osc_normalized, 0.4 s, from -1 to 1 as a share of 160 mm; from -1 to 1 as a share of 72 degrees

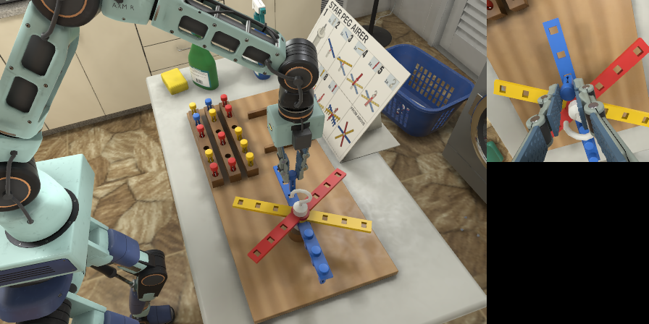R 569 -2 186, -1 1 -100, 100 5 -1, 19. Base. Camera 419 -509 843, 6 65 -76, 98 -18 -8

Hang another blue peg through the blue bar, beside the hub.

[0.004, -0.007, -0.006, 0.000, 0.000, 0.000, 1.00, 0.000, 0.000, 0.000]
